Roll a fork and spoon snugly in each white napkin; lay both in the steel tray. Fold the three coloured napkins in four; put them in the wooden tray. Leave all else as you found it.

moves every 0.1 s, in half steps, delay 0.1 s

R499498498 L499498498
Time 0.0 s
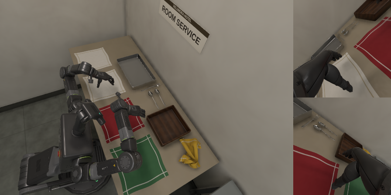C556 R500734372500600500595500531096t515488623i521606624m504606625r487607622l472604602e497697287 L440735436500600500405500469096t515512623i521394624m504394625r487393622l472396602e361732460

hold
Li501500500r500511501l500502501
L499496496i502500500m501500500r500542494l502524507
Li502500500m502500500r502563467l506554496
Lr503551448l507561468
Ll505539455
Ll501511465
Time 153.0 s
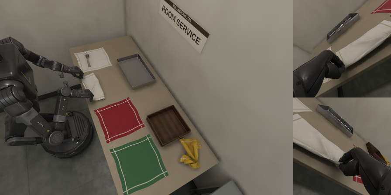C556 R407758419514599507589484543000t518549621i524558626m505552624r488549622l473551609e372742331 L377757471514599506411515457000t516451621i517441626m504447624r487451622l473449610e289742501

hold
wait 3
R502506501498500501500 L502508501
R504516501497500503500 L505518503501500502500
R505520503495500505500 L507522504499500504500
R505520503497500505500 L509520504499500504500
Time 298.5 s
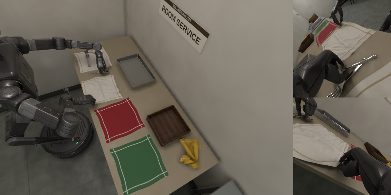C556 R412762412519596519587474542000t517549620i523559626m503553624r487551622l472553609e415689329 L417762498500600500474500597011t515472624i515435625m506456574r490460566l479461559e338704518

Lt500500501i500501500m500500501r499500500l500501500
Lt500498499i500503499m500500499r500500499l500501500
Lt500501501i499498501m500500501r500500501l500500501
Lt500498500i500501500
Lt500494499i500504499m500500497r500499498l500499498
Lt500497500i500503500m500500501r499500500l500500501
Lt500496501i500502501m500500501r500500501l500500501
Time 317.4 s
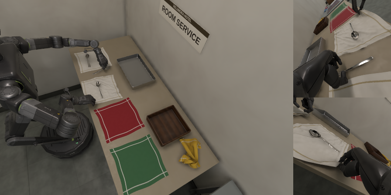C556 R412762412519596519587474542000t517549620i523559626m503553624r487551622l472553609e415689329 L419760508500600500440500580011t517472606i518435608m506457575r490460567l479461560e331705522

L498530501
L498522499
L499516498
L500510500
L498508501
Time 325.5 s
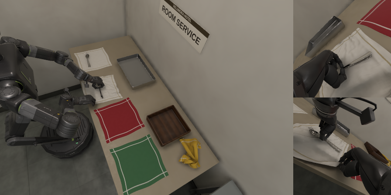C556 R412762412519596519587474542000t517549620i523559626m503553624r487551622l472553609e415689329 L421764451500600500409500459000t518464606i520448607m506456564r490458557l479458552e342724496

hold
hold
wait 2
L499496502
hold
hold
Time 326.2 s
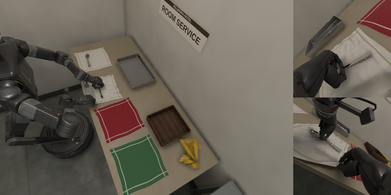C556 R412762412519596519587474542000t517549620i523559626m503553624r487551622l472553609e415689329 L421764451500600500409500459000t518464606i520448607m506456564r490458557l479458552e341724496

hold
L498500501t501492496i501506497m500500501r500499501l500501501
Li501507496l500500501
L498500501t500497499i500502499r501500500
L496500501t500501500i500499500m500500499r500501499l500499499
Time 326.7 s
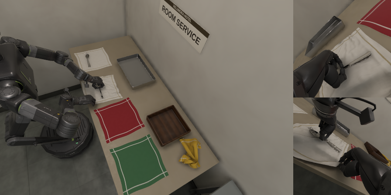C556 R412762412519596519587474542000t517549620i523559626m503553624r487551622l472553609e415689329 L421764451500600500409500459000t518463606i519448608m506456565r490458558l478459553e341724496

Lt500502500i500498500
Lt500503500i500498500
Lt500503500i500497500
Lt500501500i499495500m500501504r500500502l500500501
Lt500499500m500501506r500502503l501503503
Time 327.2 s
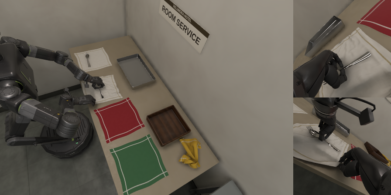C556 R412762412519596519587474542000t517549620i523559626m503553624r487551622l472553609e415689329 L421765451500600500409500460001t518467606i519445608m506456564r490459557l478458552e341724496

Lt500501500i499495500
Lt500503500i500495500m500500502r500502503l500501502
Li500496500m500500502r500500502l500500502
Lm500500504r500499504
Lt500503500i499497500m500500504r500499504
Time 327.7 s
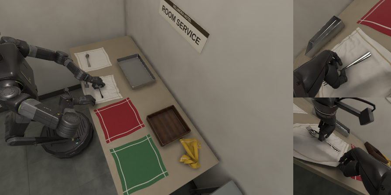C556 R412762412519596519587474542000t517549620i523559626m503553624r487551622l472553609e415689329 L421765451500600500409500460007t518469606i518437608m506457570r490461562l478460555e341724496

Lt500504500i499496500l501500502
L498496501
Lm500500501r500500501
Lt499503501i499497500l500500502
L498490501
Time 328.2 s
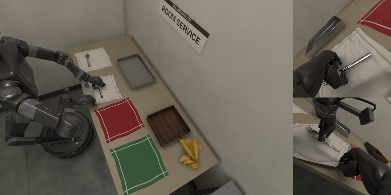C556 R412762412519596519587474542000t517549620i523559626m503553624r487551622l472553609e415689329 L421764451500600500409500459013t518473606i517433608m506457574r490460566l479461558e341724496

L498482501t499503500
L498468501t500503500i500497500
L495458504e511484509
L477450513500498500500t499505500i499495500e502482522
L455446527500496500500t500503500i500498500
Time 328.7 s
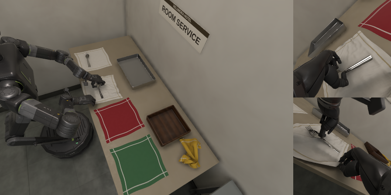C556 R412762412519596519587475542000t517549620i523559626m503553624r487551622l472553609e415689329 L420758451500600500409500459019t517477606i517429608m506457574r490460566l479461559e343722497

L437456536500496500500t499506501i499494500
L426474539t500502500i500498500
L421488538500498500500t499506503i499494503
L425496537500496500500
L451500524
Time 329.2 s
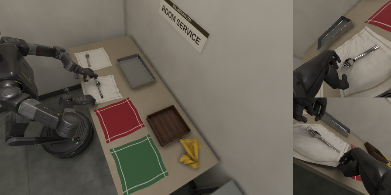C556 R412762412519596519587474542000t517549620i523559626m503553624r487551622l472553609e415689329 L403750460501600500410501457030t516484608i516422610m506457574r490460566l479461559e333722508

hold
hold
hold
hold
hold
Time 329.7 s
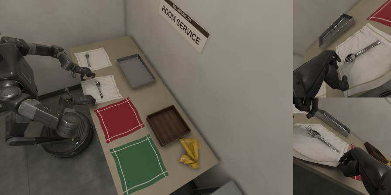C556 R412762412519596519587474542000t517549620i523559626m503553624r487551622l472553609e415689329 L399750462500600500410500456033t516486610i515420611m506457574r490460566l479461559e329722511

Lt500501501i500498502m500500501
Lt501506508i500491509m499499514r500501506l501501503
Lt501514513i502482513m498482537r499497529l501502519
Lt498521512i503481511m498451547r497471552l498486542
Lt497519506i505487505m499442534r497436547l493452544
Lt500511500m500462514r498438525l492438524
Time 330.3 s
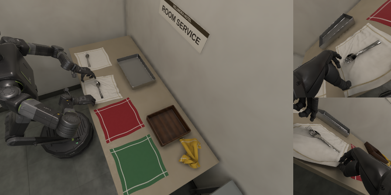C556 R412762412519596519587474542000t517549620i523559626m503553624r487551622l472553609e415689329 L399750462500600500410500456077t515505624i518398625m504427621r488447610l479457592e329722511

Lt501504499i503497499m500481500l494454502
Lm500491499r501486498l500479494
Ll500491495
L496498501t500494501i500508501m500505500r500503499l500499500
L492498502t500496501m500506500
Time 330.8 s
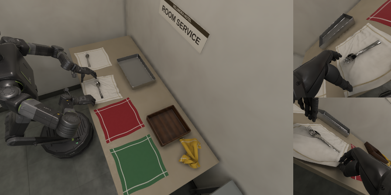C556 R412762412519596519587474542000t517549620i523559626m503553624r487551622l472553609e415689329 L399750462500600500410500456096t515512623i521394624m504394625r488394622l472400604e329722511

L487500506t500492501i500508501m500509500r500509500l500504502
L483502507t499494500i500505500r500505500
L480504510i500506500m500505500r500508500
L476504511t500496500i500505500m500505500r500504500l500503501
L474506511t500495500i500506500m500505500r500508500l500504502e481496515
